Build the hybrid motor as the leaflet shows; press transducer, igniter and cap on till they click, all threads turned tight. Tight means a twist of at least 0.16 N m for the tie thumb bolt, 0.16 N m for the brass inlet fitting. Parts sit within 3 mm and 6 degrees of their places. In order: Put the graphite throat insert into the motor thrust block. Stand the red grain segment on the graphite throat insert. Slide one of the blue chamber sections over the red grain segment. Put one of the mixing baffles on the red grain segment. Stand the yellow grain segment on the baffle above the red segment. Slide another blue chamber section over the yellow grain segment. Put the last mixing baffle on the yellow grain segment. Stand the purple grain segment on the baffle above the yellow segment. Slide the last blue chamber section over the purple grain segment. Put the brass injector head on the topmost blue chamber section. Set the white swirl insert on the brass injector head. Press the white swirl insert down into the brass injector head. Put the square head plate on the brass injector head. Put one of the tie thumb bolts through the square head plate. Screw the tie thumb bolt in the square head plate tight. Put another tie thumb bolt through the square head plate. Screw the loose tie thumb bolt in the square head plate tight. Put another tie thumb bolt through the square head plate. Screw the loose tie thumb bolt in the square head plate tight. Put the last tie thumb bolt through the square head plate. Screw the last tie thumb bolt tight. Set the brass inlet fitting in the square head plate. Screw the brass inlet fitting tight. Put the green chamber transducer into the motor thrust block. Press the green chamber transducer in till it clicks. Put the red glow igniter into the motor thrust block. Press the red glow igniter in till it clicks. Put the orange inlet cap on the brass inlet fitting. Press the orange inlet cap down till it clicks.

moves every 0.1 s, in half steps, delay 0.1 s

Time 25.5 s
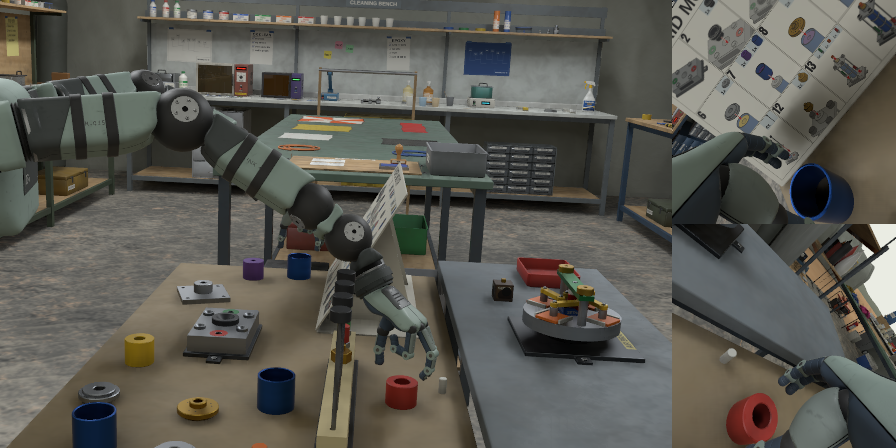C512 R526613523499600499583500445063t513501605i520577605m505577605r492534555e442528538 L481609686499600499400499506070t513502605i520420605m505419606r491466555e396526674

hold
hold
R497498498 L499496494
R495498496
L499496494
R497498498 L498496496
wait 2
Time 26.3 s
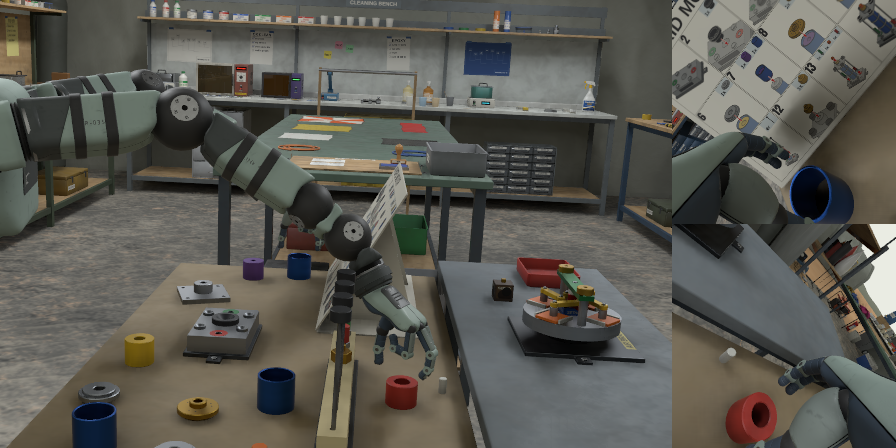C512 R526613523499600499583500445063t513501605i520577605m505577605r492534555e442528538 L482609685499600499400499506070t513502605i520420605m505419606r491466555e396526674

R497510498t500503500i500495500m500497500 L497498498
R497520498t500505500i500494500m500495500
R497528498i500494500
R500528497503502500500t500505500i500494500m500495500
R498524499t500505500i500494500m500495500
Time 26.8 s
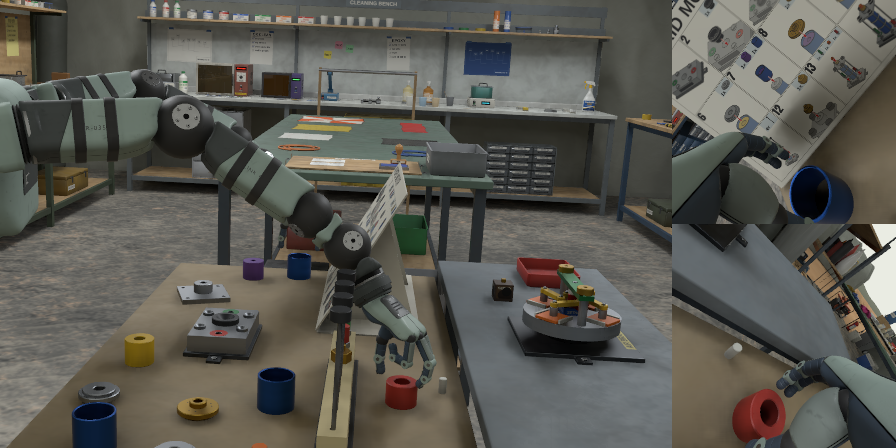C512 R526617523499600500583501444054t513505605i520571605m505573605r492534555e442530538 L482609685499600499400499506070t513502605i520420605m505419606r491466555e396526674

R498514499i500495500m500495500
R497506498t500504500i500495500m500495500
Rt500504500i500495500m500495500
R497500498t499500500i500498500m500495500
Rt500499500i500501500m500495500
